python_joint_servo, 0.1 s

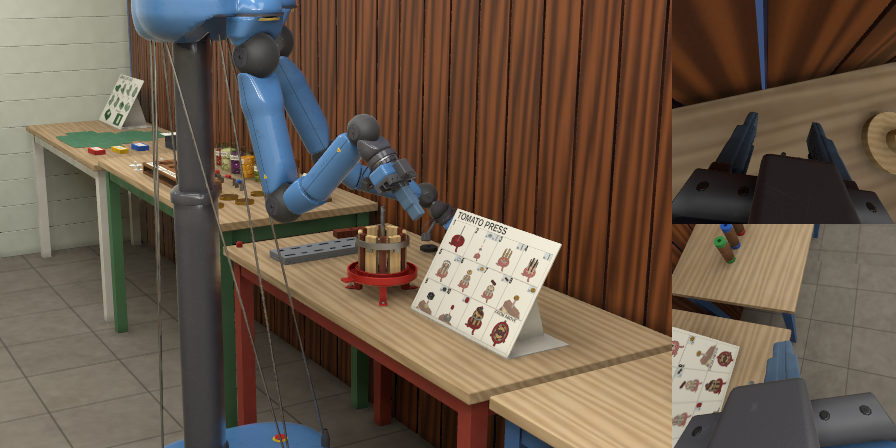R joints 38 8 128 1 -94 0, 460 -515 1143, 53 -41 -75, -61 -79 -1, 0. L joints 10 19 54 5 -30 -6, 670 309 838, 68 8 -73, 12 -99 0, 60. Torso joints 795. Base. Camera 370 -2693 1673, -4 97 -25, 100 4 0
right.servo_j([0.671, 0.143, 2.235, 0.011, -1.649, -0.003])
right.gripper.move(0.000)
left.servo_j([0.172, 0.330, 0.945, 0.079, -0.526, -0.105])
left.gripper.move(0.060)
torso.move(0.795)
base.move(0.000, 0.000, 0.000)

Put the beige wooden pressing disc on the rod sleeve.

right.servo_j([0.670, 0.143, 2.235, 0.009, -1.649, -0.002])
left.servo_j([0.172, 0.330, 0.944, 0.080, -0.526, -0.107])
base.move(-0.007, 0.018, -0.115)
